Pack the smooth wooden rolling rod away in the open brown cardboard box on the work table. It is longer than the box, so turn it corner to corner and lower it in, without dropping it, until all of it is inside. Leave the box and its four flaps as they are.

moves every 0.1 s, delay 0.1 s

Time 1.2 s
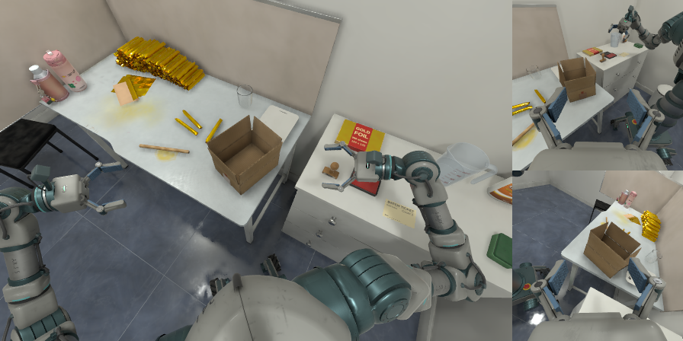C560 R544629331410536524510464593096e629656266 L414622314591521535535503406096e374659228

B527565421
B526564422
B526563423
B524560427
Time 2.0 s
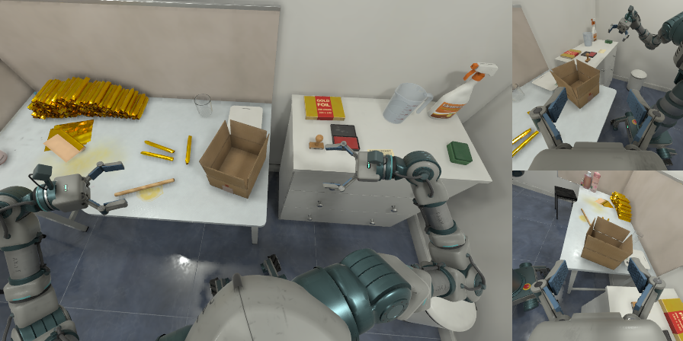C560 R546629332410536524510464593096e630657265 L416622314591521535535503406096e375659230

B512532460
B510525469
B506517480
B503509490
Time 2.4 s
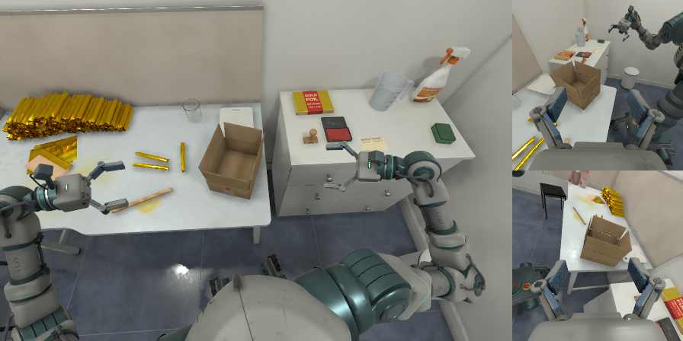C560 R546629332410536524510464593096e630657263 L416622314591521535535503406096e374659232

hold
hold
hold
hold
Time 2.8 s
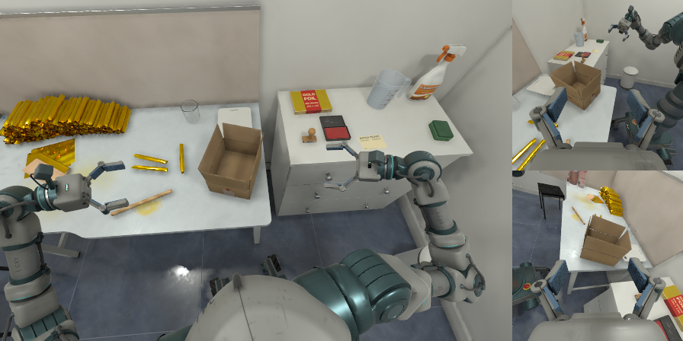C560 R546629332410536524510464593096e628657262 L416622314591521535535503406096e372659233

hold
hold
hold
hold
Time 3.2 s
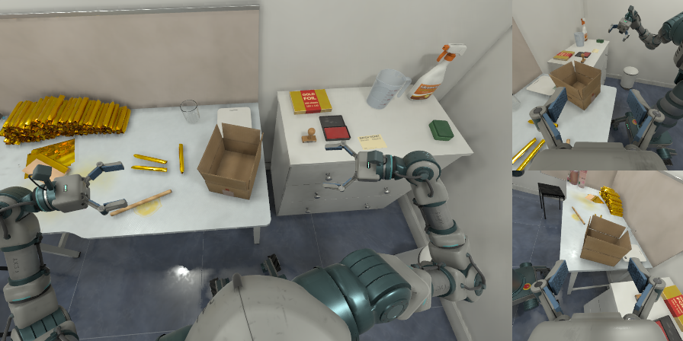C560 R545629331410536524510464593096e627657262 L415622314591521535535503406096e371659232

L499500499500500500497
L496507501499500503500
L491515503497499506491
L485525506496499509500
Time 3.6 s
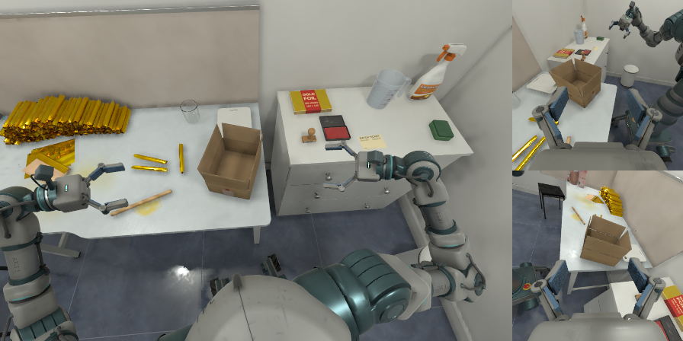C560 R545629331410536524510464593096e627657262 L414625315591524535535503406091e371659232

L481534508495499513492
L478541510493498515500
L476544511492497516492
L475545511492497517500
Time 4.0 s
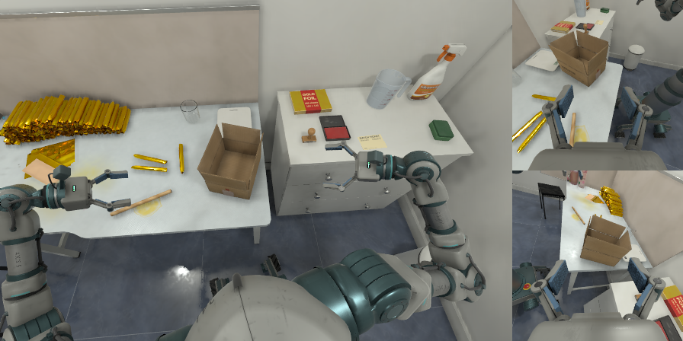C560 R545629331410536524510464593096e627657262 L405641319583544533537501407077e369656231

L476544510493498517492
L475544511493498517500
L475544511492498517492
L475544511492497517500
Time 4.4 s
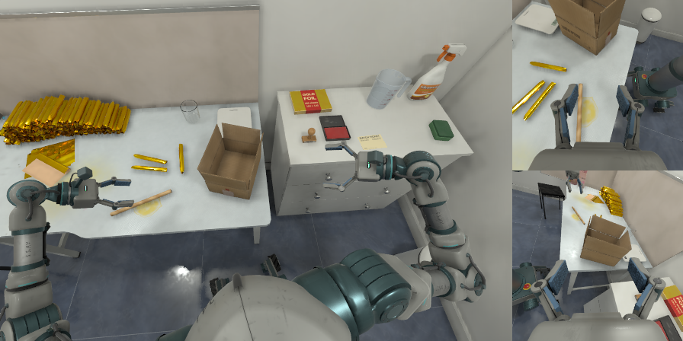C560 R545629331410536524510464593096e627657262 L394661324569566529539500408063e369654234

L476544511493497517493
L477542511494498517500
L478539510494498516495
L481532508495498513500
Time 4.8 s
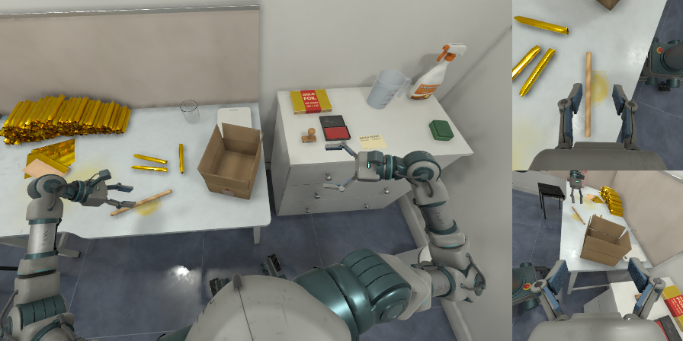C560 R545629331410536524510464593096e627657262 L383683329548585521541499409047e370652240

L486524506496498510500
L491516504497499508500
L495510502498499505500
L497504501
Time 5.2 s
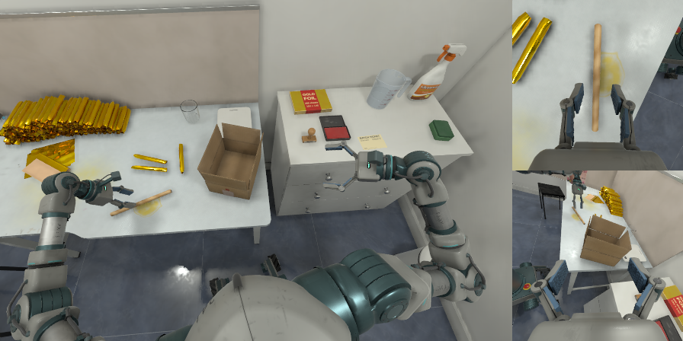C560 R545629331410536524510464593096e627657262 L378691331538591517542499409047e371652243

hold
L500498499501500501500
hold
hold
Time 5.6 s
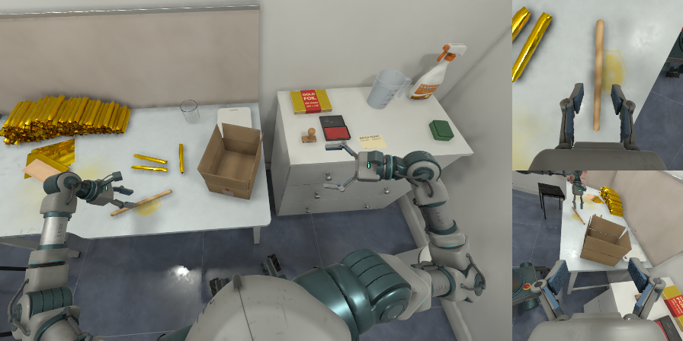C560 R545629331410536524510464593096e627657262 L378692331536592517543500410047e372653244

hold
hold
L500498499
L500497498
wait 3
L503502501499500502500
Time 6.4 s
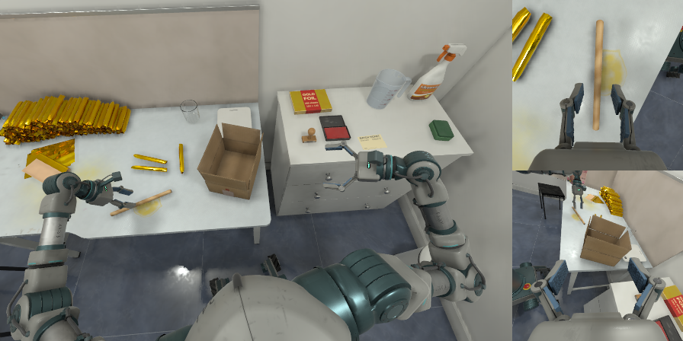C560 R545629331410536524510464593096e627657262 L378692331536592517543500410047e371652243

L507506502498500504500
L511510504497500506500
L512512505496500508500
L513514505496500508500
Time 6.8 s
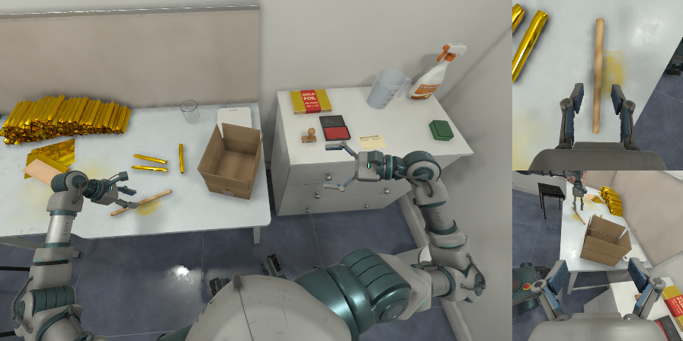C560 R545629331410536524510464593096e627657262 L380695332531594515543500410047e373653245

L511514503497500506500
L508512502498500505500
L505509501499500503500
L502505500
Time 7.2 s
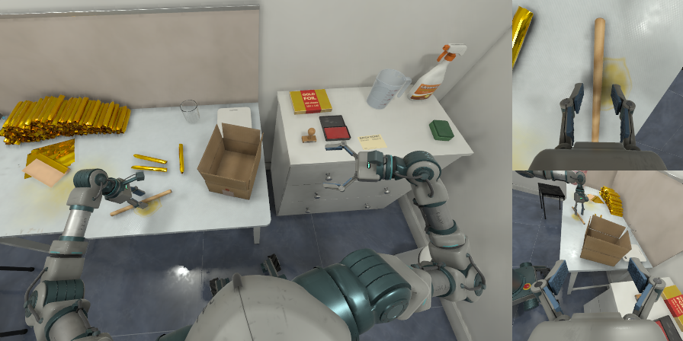C560 R545629331410536524510464593096e627657262 L385701334522597510543499410047e375655249

hold
hold
L500498499500500500460
L500498499500500500460
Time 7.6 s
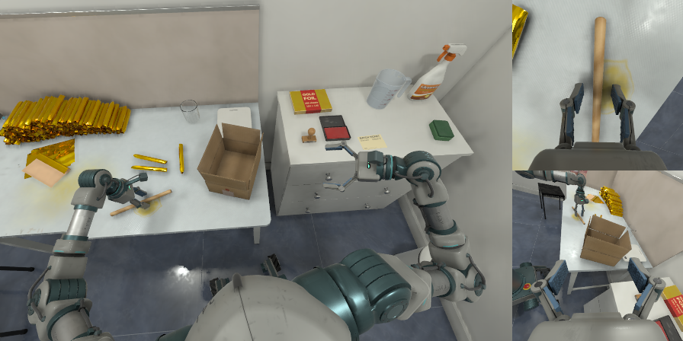C560 R545629331410536524510464593096e627657262 L385703334521597509543499410047e376655249

L500499499500500500460
L500499499500500500470
hold
hold
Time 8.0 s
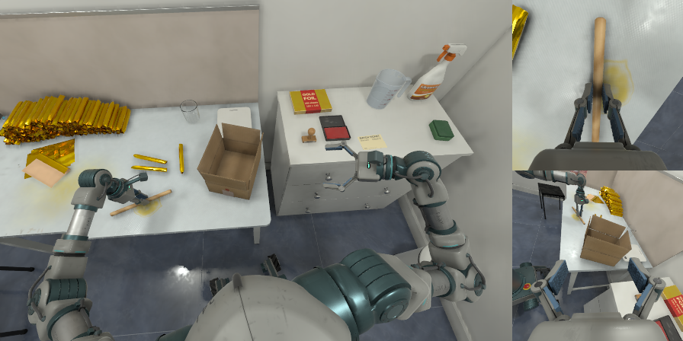C560 R545629331410536524510464593096e627657262 L385703334521597509543499410015e376655249

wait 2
L500490498
L500479498e499496503
L499466499500499500500e498492505
L500458499
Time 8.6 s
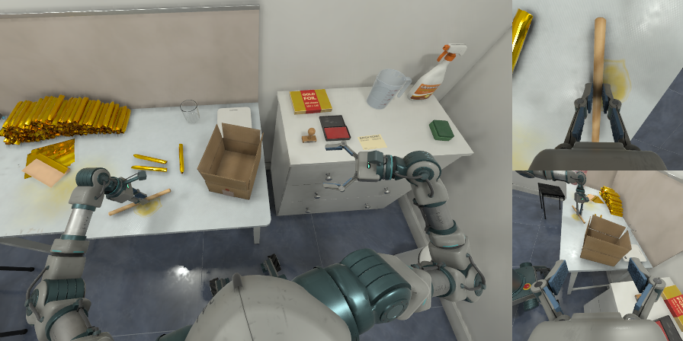C560 R545629331410536524510464593096e627657262 L386697334521597509543499410015e375653250

L501450499500498500500
L504447500500498500500e494476510
L509447502499498500500e492467511
L514449504499498500500e494465513
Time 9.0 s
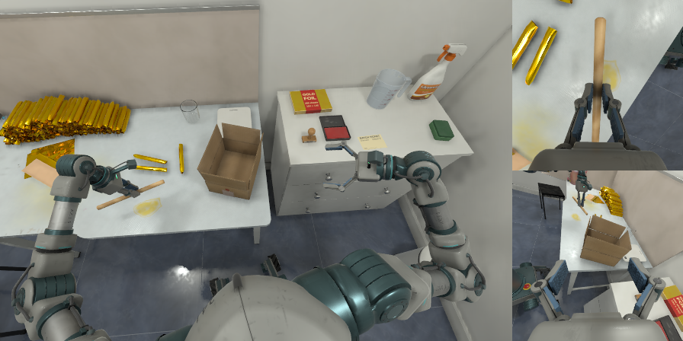C560 R545629331410536524510464593096e627657262 L386679335520597510546500411015e373647252

L522453507500497500500e498466515
L530457510500497499500e502466518
L537466513500497499500e508475523
L542474515500496500500e513481525
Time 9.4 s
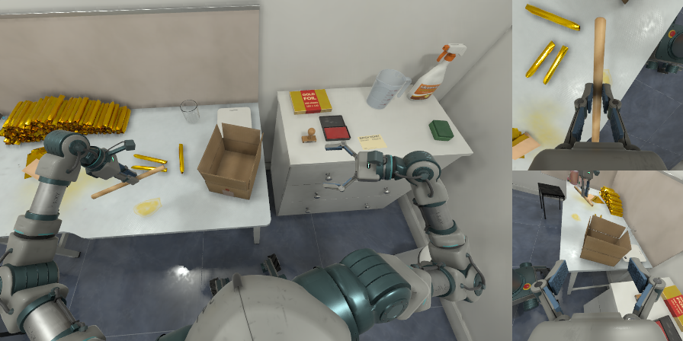C560 R545629331410536524510464593096e627657262 L398657339520597511550499413015e372629261

L546483517500496500500e516484526
L548488517501497500500
L549495517501497499500
L549498518501497499500
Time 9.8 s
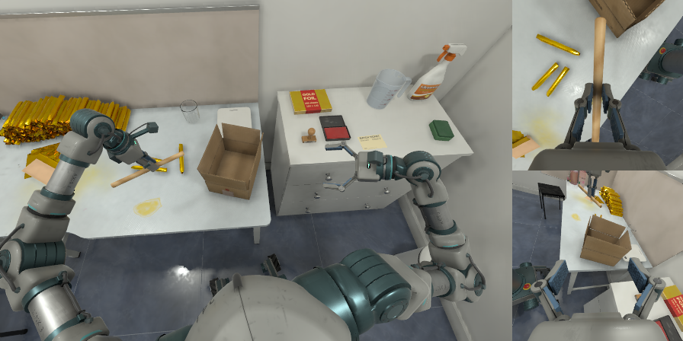C560 R545629331410536524510464593096e627657262 L418650347519598512554500416015e380624272

L548500518500497500500
L549500518500497500500
L549500517501497500500
L549499517502497500500
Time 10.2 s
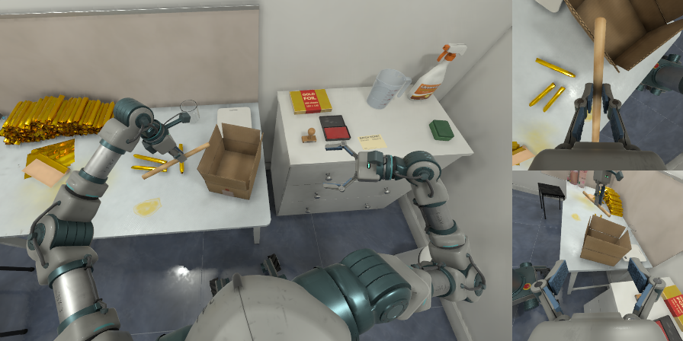C560 R545629331410536524510464593096e627657261 L437651354518598511558499418015e390623281

L549499517501497500500
L548500518501497499500
L546500517501497499500
L542499515501498500500
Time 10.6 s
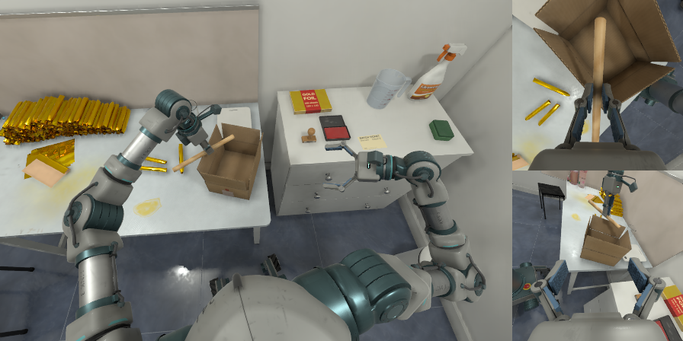C560 R545629331410536524510464593096e627657261 L459651362518598513561499421015e406621291

L535498512501498500500
L528499509
L518499506501499500500
L511498503501499500500
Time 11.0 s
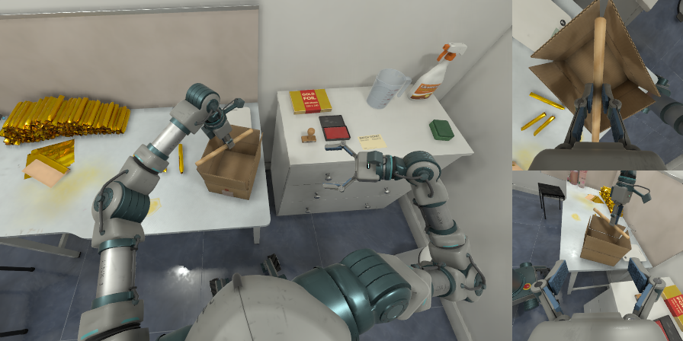C560 R544629331410536524510464593096e626657261 L475652368517598513564499423015e420618297

L504498501
hold
hold
hold
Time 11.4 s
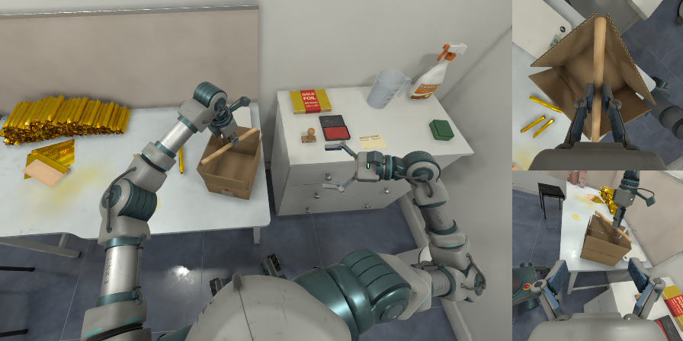C560 R544629331410536524510464593096e626656261 L478652370517598514564500423015e423618298

hold
L500498498
hold
hold
L499498497
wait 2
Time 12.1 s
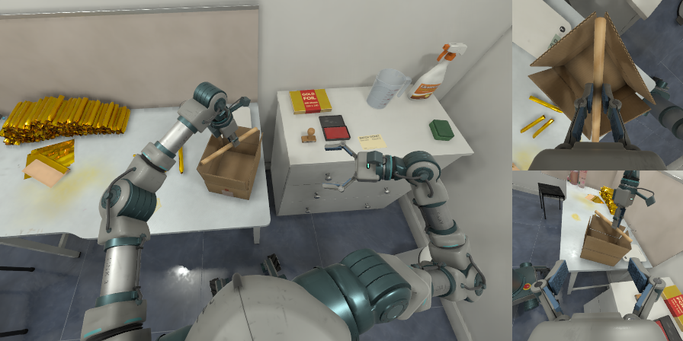C560 R544629331410536524510464593096e626656261 L478652369517598514564500423015e423618298

hold
L500506499
L500515500501500499500
L500524500
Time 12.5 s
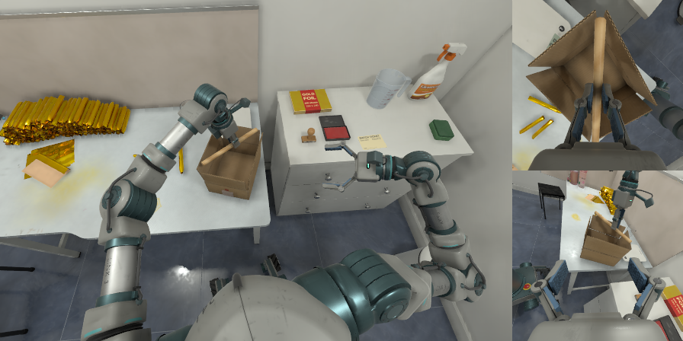C560 R544629331410536524510464593096e626656261 L478654369517597514564500423015e423619298

L499529499501499500500
L499532498
L499533498
L500532498
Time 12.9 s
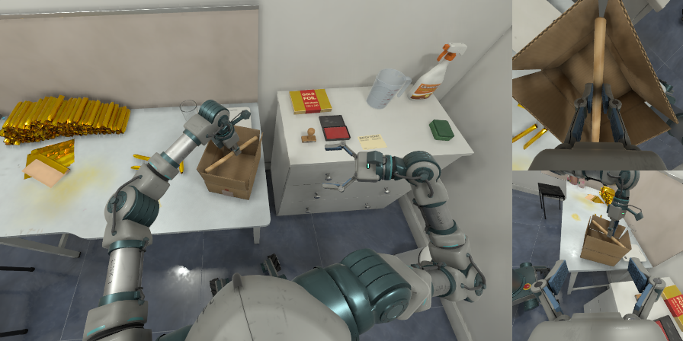C560 R544629331410536524510464593096e626656261 L478669369517597515565500424015e421628296

L499531499
L499530499
L500528498
L500525498
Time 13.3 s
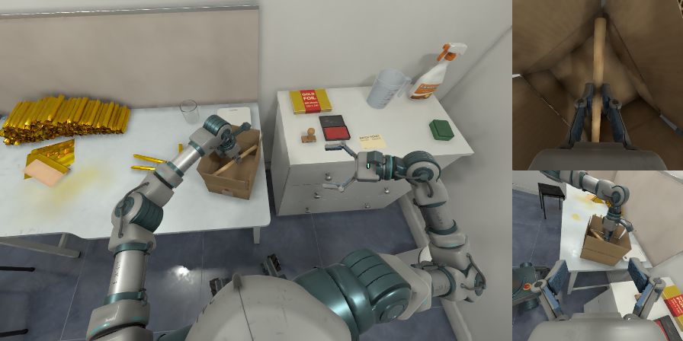C560 R544629331410536524510464593096e626656261 L478683369517597515565500424015e422635295

L499524498
L500523499e507515497
L500522499
L499518499
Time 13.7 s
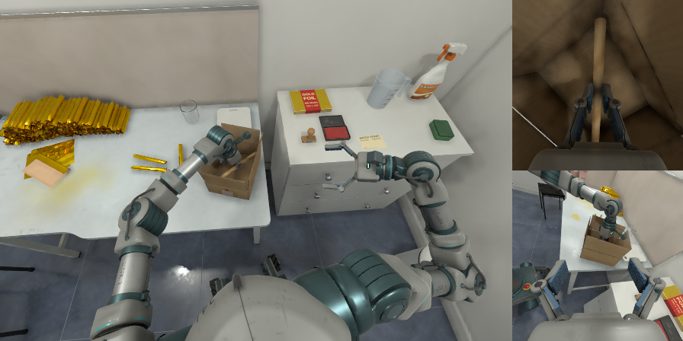C560 R544629331410536524510464593096e626656261 L478693369517597515565500424015e423639294

L499514498
L499511498
L499508498
L499503499
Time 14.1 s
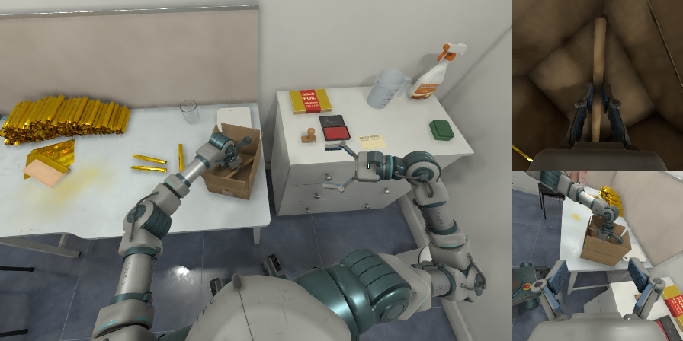C560 R544629331410536524510464593096e626656261 L478700369517597515565500424015e424643293

hold
hold
L500498498
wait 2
L499500499
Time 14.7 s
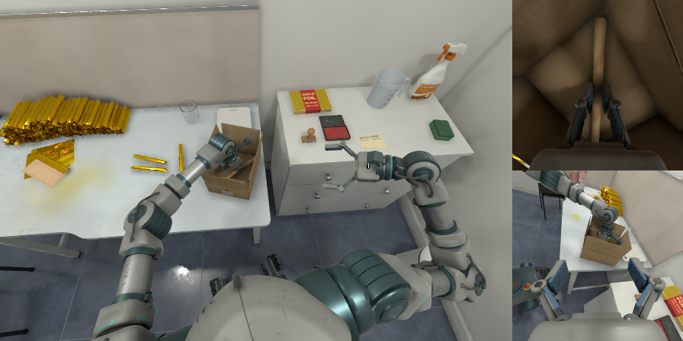C560 R544629331410536524510464593096e626656261 L478701369517597515565501424015e424643293

L499501499
L499498498
hold
L500498499
hold
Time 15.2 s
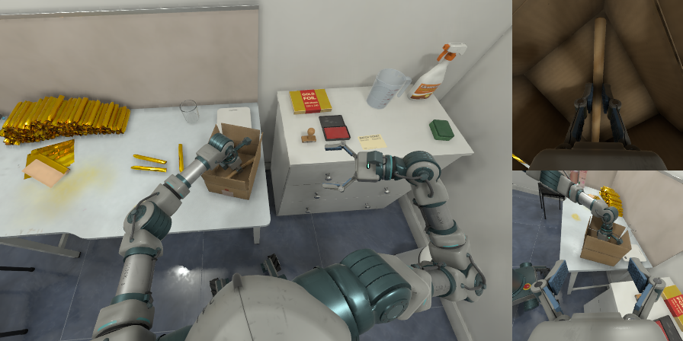C560 R544629331410536524510464593096e626656261 L478701369517597515565501424015e424643293

hold
hold
L499498499500500500531
hold
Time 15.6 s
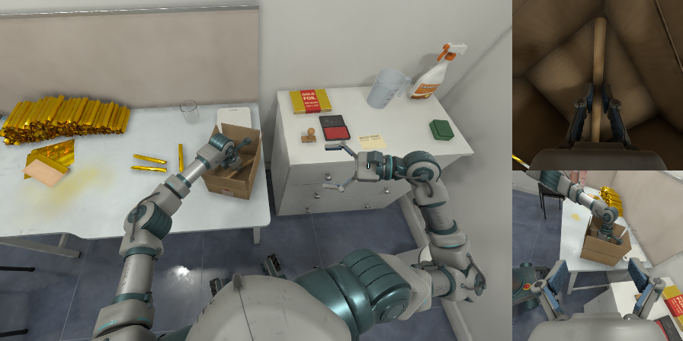C560 R544629331410536524510464593096e626656261 L478701369517597515565500424015e424643293

hold
hold
L500498498
L500490498
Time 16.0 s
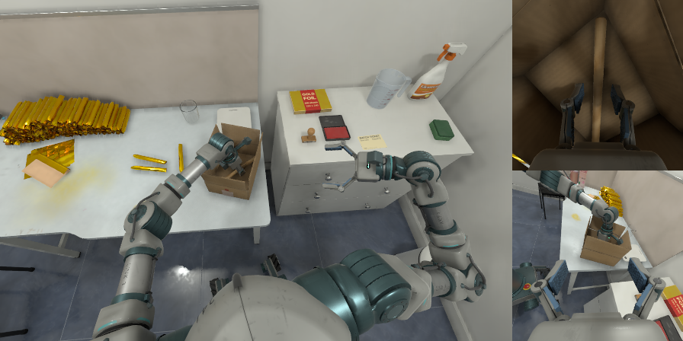C560 R544629331410536524510464593096e626656261 L478701369517597515565500424046e425643293

L499481498
L499468499
L499459499
L499451499
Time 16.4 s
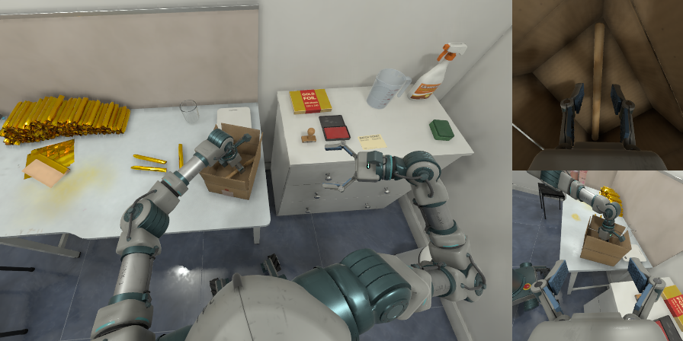C560 R544629331410536524510464593096e626656261 L478693369517597515565501424046e423640294

L500448498
L500446498500500499500
L499445497501501499510
L497447495504501498500
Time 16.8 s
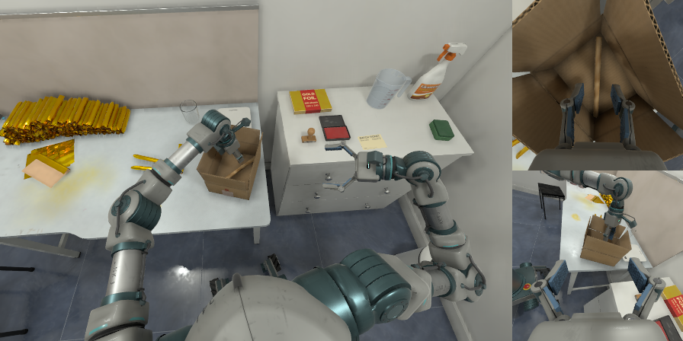C560 R544629331410536524510464593096e626656261 L478672369518597516565500424046e421629296

L495451492508500495520
L494460489512500493500
L493470488515500492518e469508487
L492477487515500491500
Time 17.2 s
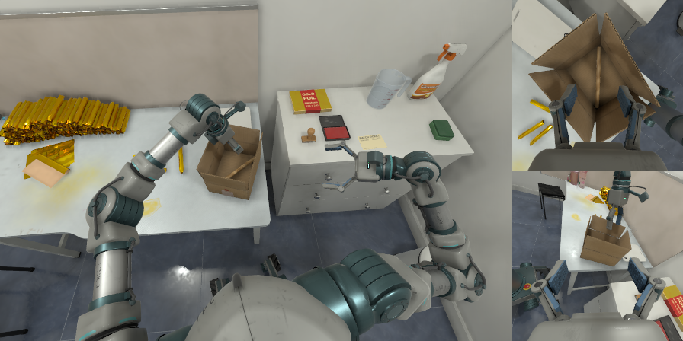C560 R544629331410536524510464593096e626656261 L476649366525592530565507424071e408624292

L492479487515500491514
L494480488514501492500
L495483490511501493507
L496487492508500495500
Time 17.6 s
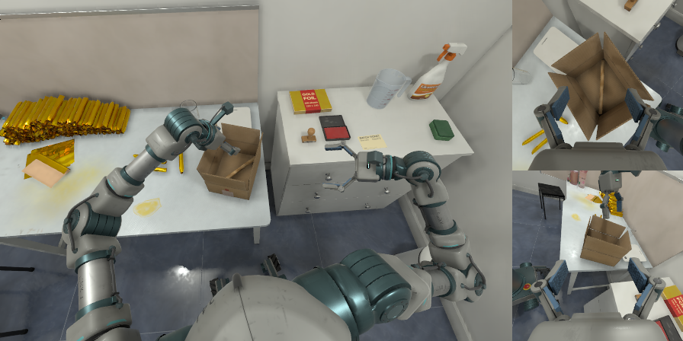C560 R544629331410536524510464593096e627656262 L474641362535581547566515426091e399627287

L497490494507500497500
L498493496504500498500
hold
hold
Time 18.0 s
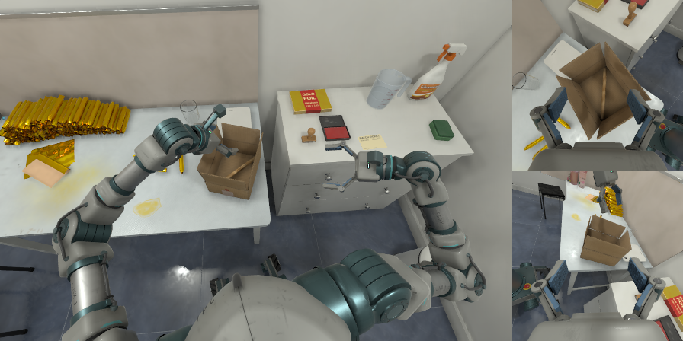C560 R545629331410536524510464593096e627656262 L472637360539574555567519428096e394630284

hold
hold
L500499499
hold
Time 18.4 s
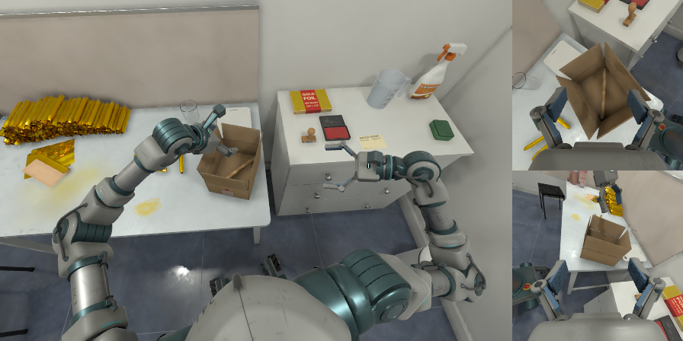C560 R545629331410536524510464593096e627656262 L472637360539574555567518428096e394630284

hold
L499499499
hold
hold
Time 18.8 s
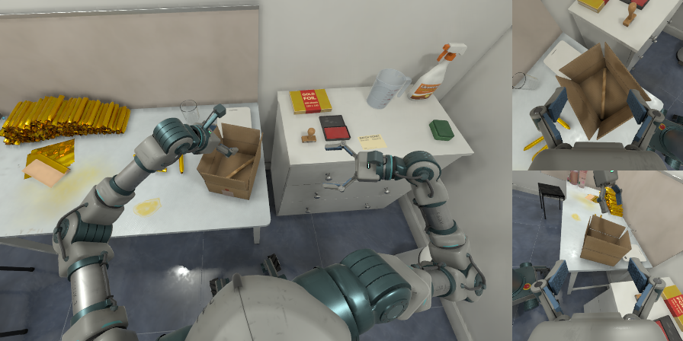C560 R545629331410536524510464593096e627656262 L472638360539574555567518428096e394630284

done
